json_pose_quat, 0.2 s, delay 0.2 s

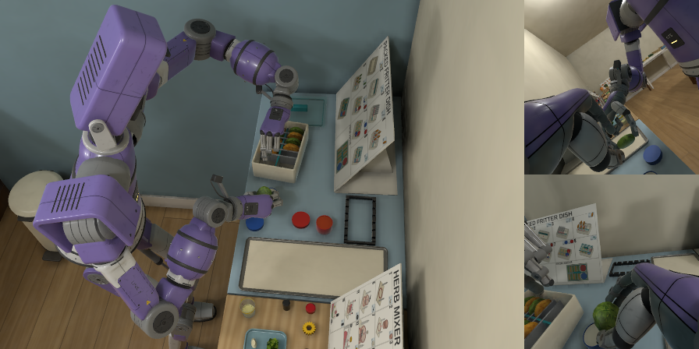R 375 79 113, 9 71 -70, 99 -14 -1, 42, tips 15 17 124, 24 73 125, 7 75 126, -11 43 56. L 383 177 178, -11 -48 -87, 19 85 -50, 15, tips 15 -25 124, 15 -68 126, 6 -43 74, -10 -40 66. Base. Camera 512 -770 1395, -9 58 -81, 100 5 -8
{"right": {"position": [0.375, 0.079, 0.113], "rotation": [0.257, -0.696, -0.604, -0.291], "gripper": 0.042, "thumb": [0.015, 0.017, 0.124], "index": [0.024, 0.073, 0.125], "middle": [0.007, 0.075, 0.126], "ring": [-0.011, 0.043, 0.056]}, "left": {"position": [0.383, 0.177, 0.178], "rotation": [0.028, -0.106, -0.961, 0.255], "gripper": 0.015, "thumb": [0.015, -0.025, 0.124], "index": [0.015, -0.068, 0.126], "middle": [0.006, -0.043, 0.074], "ring": [-0.010, -0.040, 0.066]}, "base": [0.000, 0.000, 0.000]}

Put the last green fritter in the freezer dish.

{"right": {"position": [0.378, 0.141, 0.133], "rotation": [0.313, -0.677, -0.540, -0.390], "gripper": 0.027, "thumb": [0.015, 0.023, 0.124], "index": [0.023, 0.071, 0.125], "middle": [0.007, 0.071, 0.125], "ring": [-0.010, 0.043, 0.057]}, "left": {"rotation": [0.027, -0.105, -0.961, 0.256]}}
